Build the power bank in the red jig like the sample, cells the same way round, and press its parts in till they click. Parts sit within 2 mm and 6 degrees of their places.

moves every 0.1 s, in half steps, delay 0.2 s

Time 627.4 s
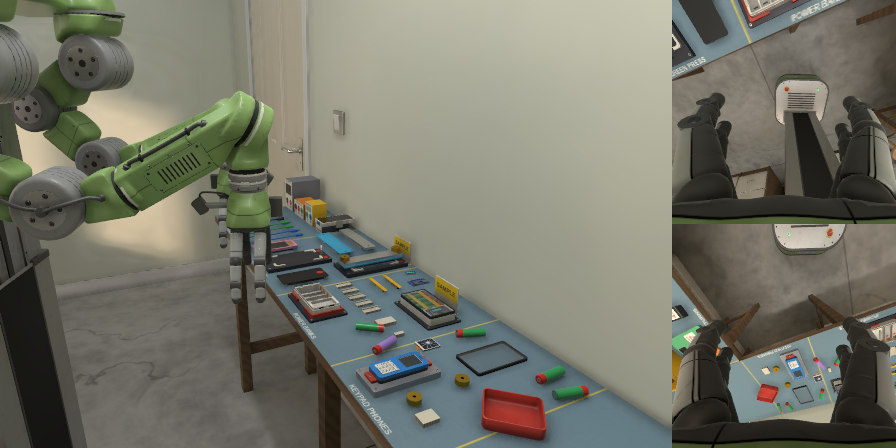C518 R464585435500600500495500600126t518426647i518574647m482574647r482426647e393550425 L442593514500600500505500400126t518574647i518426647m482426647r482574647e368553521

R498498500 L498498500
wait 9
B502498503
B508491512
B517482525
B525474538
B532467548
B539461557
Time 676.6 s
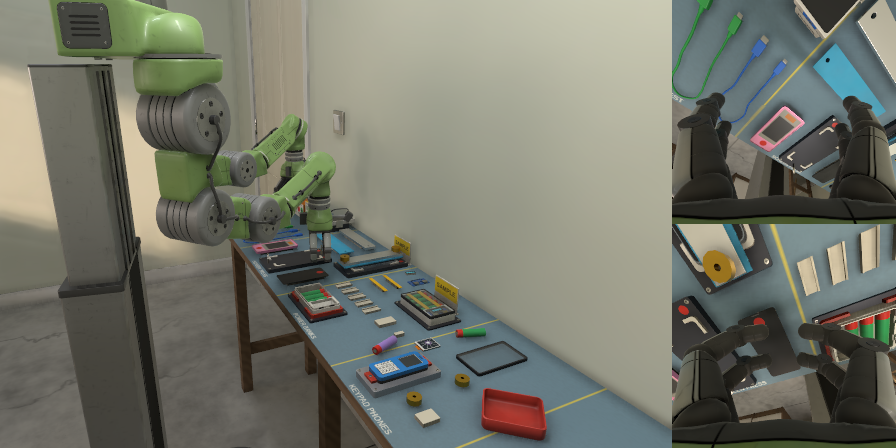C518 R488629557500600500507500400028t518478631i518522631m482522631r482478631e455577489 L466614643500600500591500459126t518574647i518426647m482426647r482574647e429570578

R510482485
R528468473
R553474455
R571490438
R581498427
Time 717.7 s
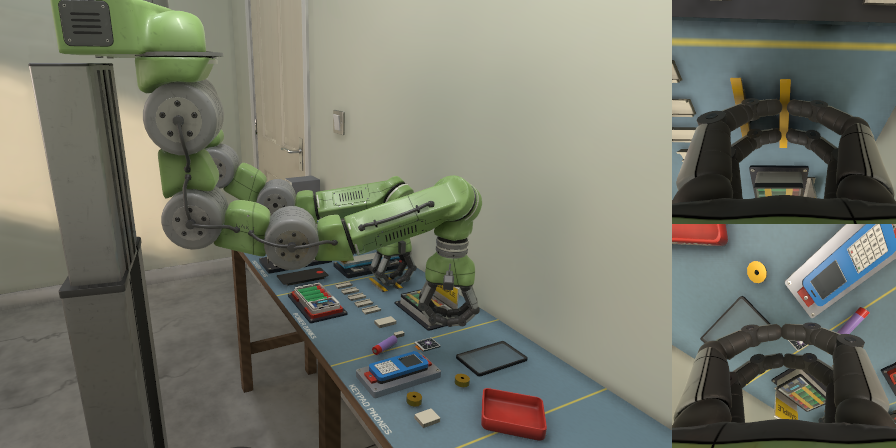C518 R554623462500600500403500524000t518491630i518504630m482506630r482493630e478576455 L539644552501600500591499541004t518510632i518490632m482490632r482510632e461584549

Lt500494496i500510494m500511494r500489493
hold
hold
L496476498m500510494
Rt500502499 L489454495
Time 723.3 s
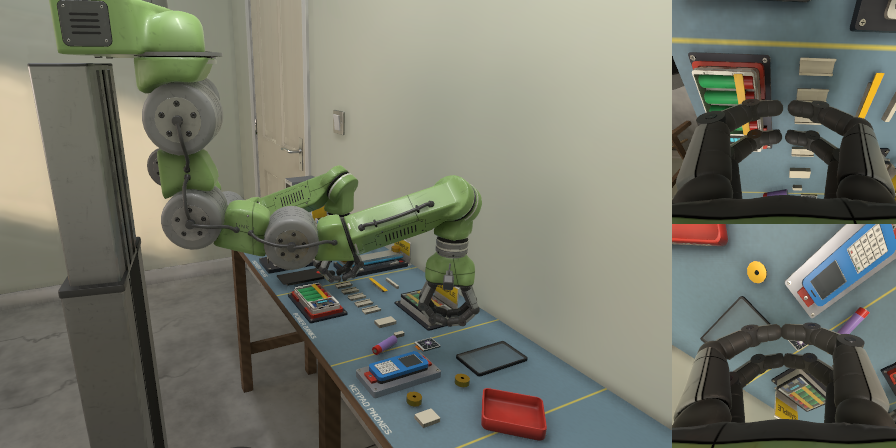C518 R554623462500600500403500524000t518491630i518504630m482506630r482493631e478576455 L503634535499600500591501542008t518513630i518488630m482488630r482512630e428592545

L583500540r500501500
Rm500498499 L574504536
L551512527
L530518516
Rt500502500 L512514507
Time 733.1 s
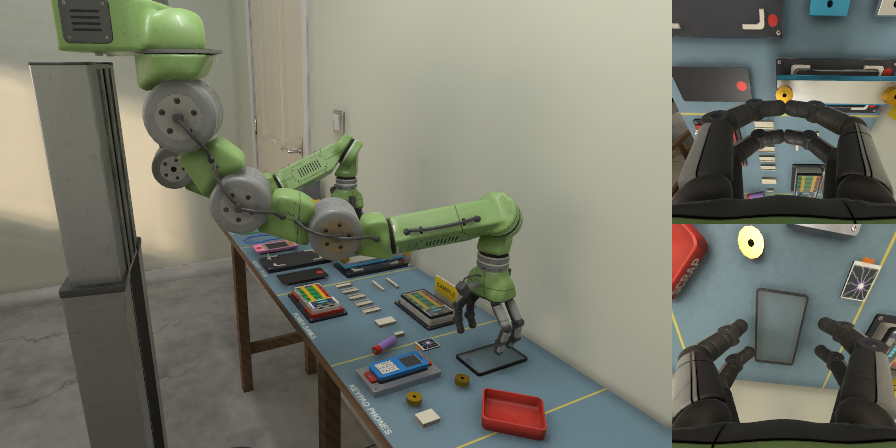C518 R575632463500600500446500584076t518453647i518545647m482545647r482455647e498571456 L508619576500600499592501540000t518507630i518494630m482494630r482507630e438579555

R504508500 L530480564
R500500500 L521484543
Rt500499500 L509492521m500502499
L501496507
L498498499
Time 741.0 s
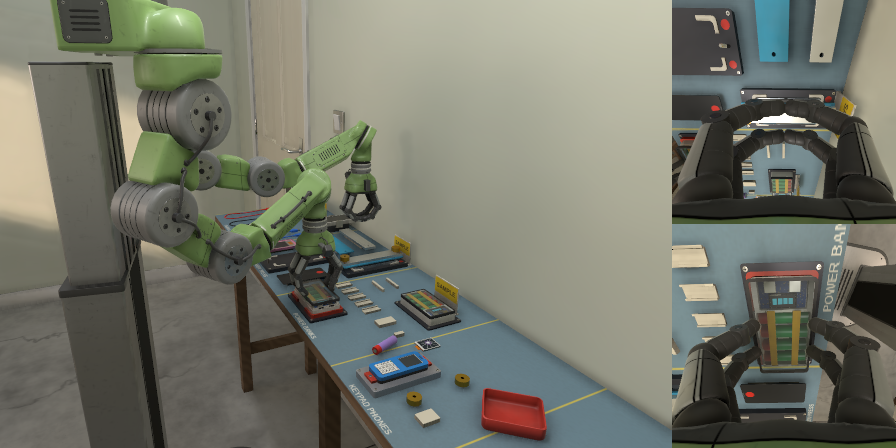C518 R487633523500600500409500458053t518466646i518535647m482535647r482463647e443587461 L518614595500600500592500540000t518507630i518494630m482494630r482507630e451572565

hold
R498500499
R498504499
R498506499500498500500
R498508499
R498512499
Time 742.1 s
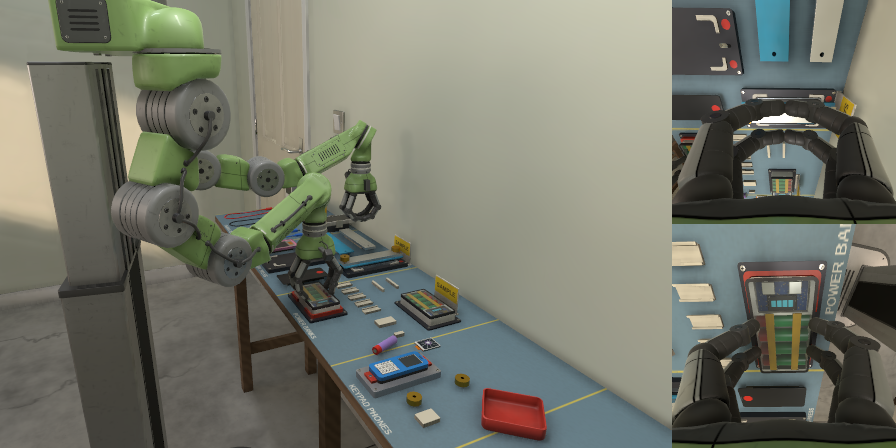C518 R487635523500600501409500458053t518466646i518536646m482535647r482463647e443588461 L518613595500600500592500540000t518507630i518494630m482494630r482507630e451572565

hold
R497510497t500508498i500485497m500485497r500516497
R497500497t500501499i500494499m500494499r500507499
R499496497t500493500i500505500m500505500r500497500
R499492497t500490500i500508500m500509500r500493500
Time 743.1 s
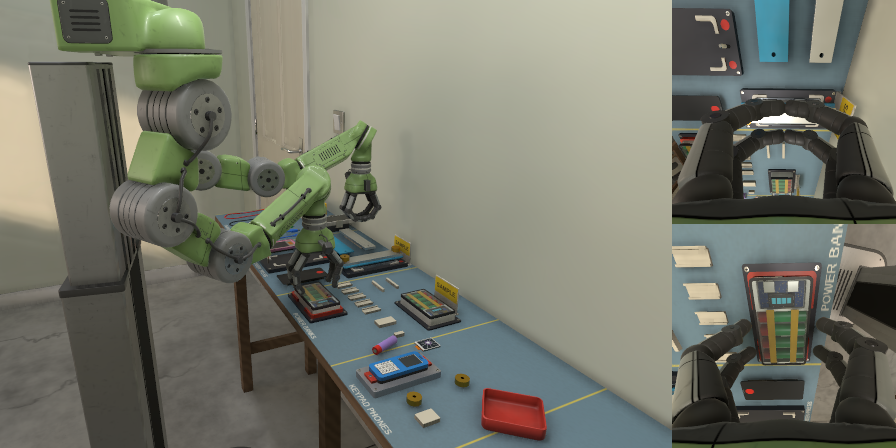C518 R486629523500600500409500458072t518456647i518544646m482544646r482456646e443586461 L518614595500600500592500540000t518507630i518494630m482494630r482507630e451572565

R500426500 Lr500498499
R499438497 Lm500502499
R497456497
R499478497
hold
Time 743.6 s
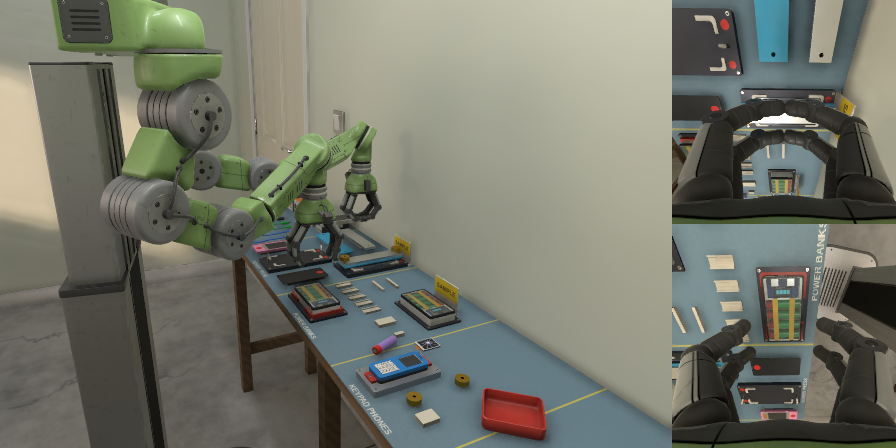C518 R487613523500600500409500458072t518456647i518544646m482544646r482456646e445576463 L518614595500600500592500540000t518507630i518494630m482494630r482507630e451572565

R498498499
hold
hold
hold
hold
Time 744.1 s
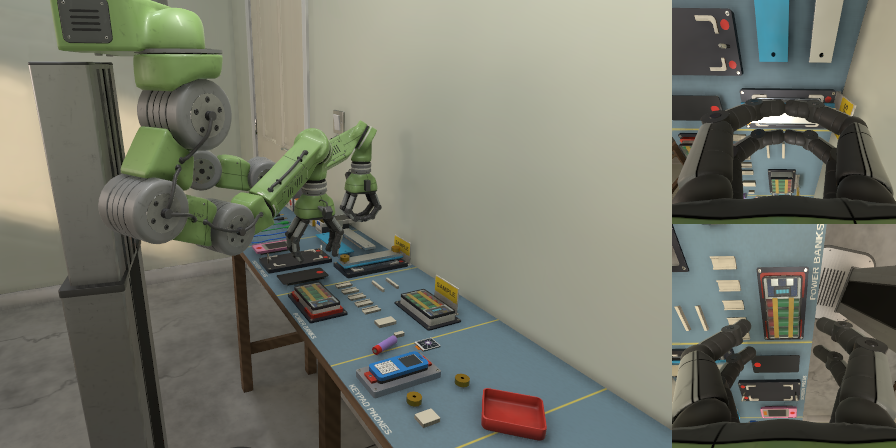C518 R487610523500600500409500458072t518456647i518544646m482544646r482456646e445573463 L518614595500600500592500540000t518507630i518494630m482494630r482507630e451572565

Lr500497499
hold
Lm500503499
hold
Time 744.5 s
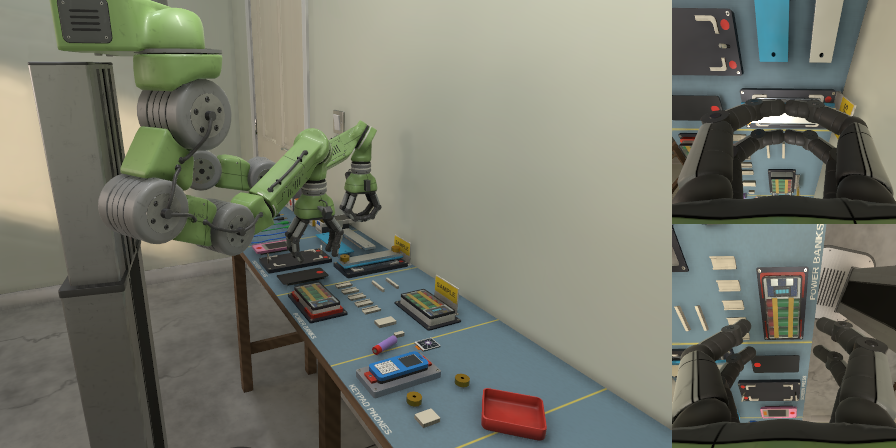C518 R487610523500600500409500458072t518456647i518544646m482544646r482456646e445573463 L518614595500600500592500540000t518507630i518494630m482494630r482507630e451572565

hold
hold
Lm500502499
hold
hold
hold
Lr500498499
hold
hold
hold
hold
hold
hold
hold
hold
hold
hold
hold
hold
hold
hold
hold
hold
hold
hold
hold
Li500503499
hold
hold
hold
Lr500499499
Li500502499
hold
hold
Lr500498499
hold
hold
hold
hold
hold
hold
hold
hold
Lr500497499
hold
hold
hold
hold
hold
hold
hold
hold
hold
hold
hold
hold
hold
hold
hold
hold
Li500501499
hold
hold
Li500502499
hold
hold
hold
hold
hold
hold
hold
Lr500498499
hold
hold
hold
hold
hold
hold
Li500503499
hold
hold
hold
hold
hold
hold
Li500502499
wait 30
Li500501499
hold
hold
Li500502499
hold
hold
hold
hold
hold
hold
hold
hold
Lm500501499
hold
hold
Lm500502499
hold
Li500503499
hold
hold
hold
hold
hold
hold
hold
Li500502499
Lm500503499
done
